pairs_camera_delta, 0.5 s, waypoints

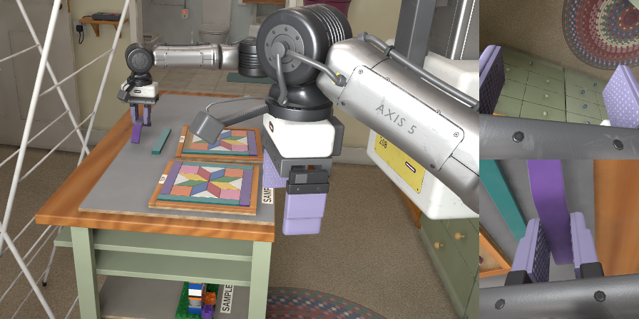R -283 -120 1398, -5 91 41, -100 -7 5, 23. L 56 44 549, -5 91 41, -16 -41 90, 94. Base. Camera 1419, 5 -91 -41

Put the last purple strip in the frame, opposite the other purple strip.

R: position x=+79 y=-13 z=-2 rotation rx=+0.1 ry=-2.2 rz=-1.4 grip=-2 | L: position x=+0 y=+0 z=+0 | base forward=+0 left=+0 turn_left=+0.0
